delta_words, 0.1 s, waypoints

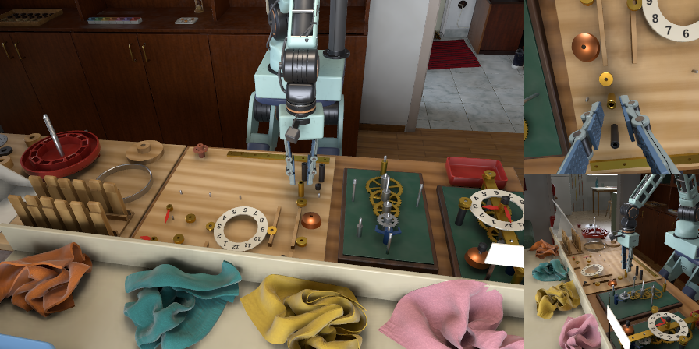R 57 608 777, 0 100 0, -100 0 3, 29. Base. Camera 681, -4 61 79, 100 6 0

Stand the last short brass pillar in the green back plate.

R left 1 down 19 near 1 B500500500
